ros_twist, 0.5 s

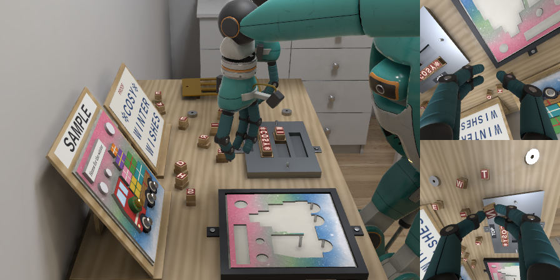R 458 -43 942, 9 -3 -100, -95 31 -10, 14, tips 0 -16 145, 12 17 147, -12 15 146. L 561 208 954, 1 -1 -100, 73 68 0, 21, tips 0 20 146, 12 -18 147, -12 -18 146. Base. Camera 759 965 1408, -17 -86 -49, -98 20 -1

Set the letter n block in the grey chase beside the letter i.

right_twist: {linear: {x: -0.070, y: 0.208, z: -0.043}, angular: {x: 0.02, y: -0.17, z: -0.38}}
right_gripper: {position: 0.000}
right_thumb: {thumb_x: 0.000, thumb_y: 0.015, thumb_z: -0.005}
right_index: {index_x: 0.000, index_y: -0.010, index_z: -0.004}
right_middle: {middle_x: 0.000, middle_y: -0.011, middle_z: -0.003}
left_twist: {linear: {x: 0.000, y: 0.000, z: 0.000}, angular: {x: 0.00, y: 0.00, z: 0.00}}
left_gripper: {position: 0.021}
left_thumb: {thumb_x: 0.000, thumb_y: 0.000, thumb_z: 0.000}
left_index: {index_x: 0.000, index_y: 0.000, index_z: 0.000}
left_middle: {middle_x: 0.000, middle_y: 0.000, middle_z: 0.000}
cmd_vel: {linear: {x: 0.000, y: 0.000}, angular: {z: 0.000}}
